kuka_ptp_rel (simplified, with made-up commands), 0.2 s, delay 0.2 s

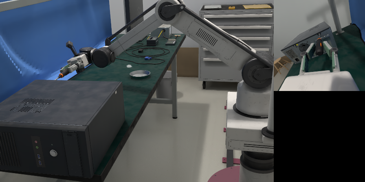R joints 8 57 123 90 100 106, 835 134 151, -4 100 0, 96 4 -28, 27. Torso joints 111. Camera 163 1339 563, 26 -89 -37, -96 -26 -6

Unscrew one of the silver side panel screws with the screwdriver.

PTP_REL {A1 -0.02, A2 -0.07, A3 -0.02, A4 0.00, A5 -0.02, A6 0.00}
GRIP(0.0)
